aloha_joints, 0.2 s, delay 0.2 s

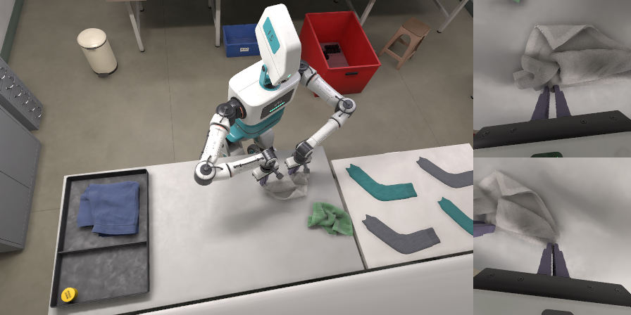R joints 92 58 -100 133 80 -83 81, 349 -213 53, 9 -1 -100, -9 -100 1, 4. L joints 89 8 -101 96 -92 79 -110, 392 -29 19, 1 0 -100, -30 -95 0, 13. Torso joints 319. Base. Camera 637 -738 1429, -32 33 -89, 62 78 7
[1.557, 0.143, -1.765, 1.672, -1.612, 1.373, -1.914, 0.10, 1.604, 1.007, -1.738, 2.319, 1.401, -1.450, 1.417, 0.03, 0.319, 0.000, 0.000, 0.000]

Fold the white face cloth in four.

[1.550, 0.144, -1.768, 1.665, -1.610, 1.370, -1.922, 0.07, 1.605, 1.006, -1.738, 2.317, 1.403, -1.451, 1.420, 0.00, 0.319, 0.000, 0.000, 0.000]
